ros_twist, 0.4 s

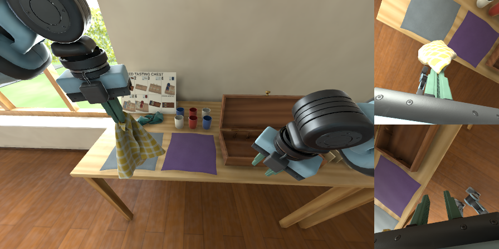R 405 -202 222, 24 -1 -97, -69 -71 -16, 30. L 449 196 350, 15 0 -99, 27 -96 4, 2. Base. Head 3 39. Camera 192 4 539, 78 4 -63, 5 -100 0

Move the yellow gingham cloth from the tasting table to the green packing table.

right_twist: {linear: {x: 0.000, y: 0.000, z: 0.000}, angular: {x: 0.00, y: 0.00, z: 0.00}}
right_gripper: {position: 0.030}
left_twist: {linear: {x: 0.000, y: 0.000, z: 0.000}, angular: {x: 0.00, y: 0.00, z: 0.00}}
left_gripper: {position: 0.001}
cmd_vel: {linear: {x: -0.118, y: -0.146}, angular: {z: 0.015}}
head: {pan: 0.00, tilt: 0.00}
